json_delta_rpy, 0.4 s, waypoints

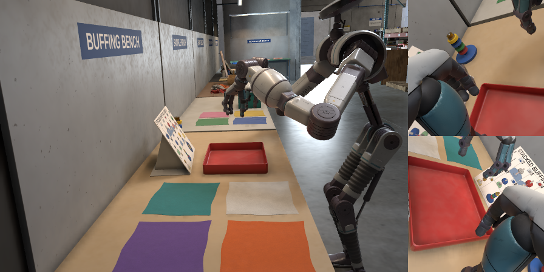R 559 -37 241, 0 0 -100, 62 78 0, 37, tips 22 18 153, 21 97 155, 9 54 93. L 640 193 250, 1 0 -100, -65 76 0, 71, tips 21 -11 154, 30 -103 155, 6 -104 154. Base. Camera 615 2005 586, 10 -96 -24, -99 -9 -5

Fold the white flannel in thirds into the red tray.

{"right": {"position": {"x": -56.9, "y": 56.0, "z": -17.4}, "rotation": {"roll": 0.1, "pitch": 0.5, "yaw": 15.6}, "thumb": {"thumb_x": 0.2, "thumb_y": 0.0, "thumb_z": 0.2}, "index": {"index_x": 0.0, "index_y": 0.2, "index_z": 0.0}, "middle": {"middle_x": 0.0, "middle_y": 0.5, "middle_z": -0.5}}, "left": {"position": {"x": -20.0, "y": 6.1, "z": -19.1}, "rotation": {"roll": 0.0, "pitch": 0.4, "yaw": -7.8}, "grip": 0.52, "thumb": {"thumb_x": 0.0, "thumb_y": -4.8, "thumb_z": 0.0}, "index": {"index_x": 0.0, "index_y": 4.7, "index_z": 0.0}, "middle": {"middle_x": 0.0, "middle_y": 5.3, "middle_z": 0.0}}, "base": {"forward": 0.0, "left": 0.1, "turn_left": 0.0}}
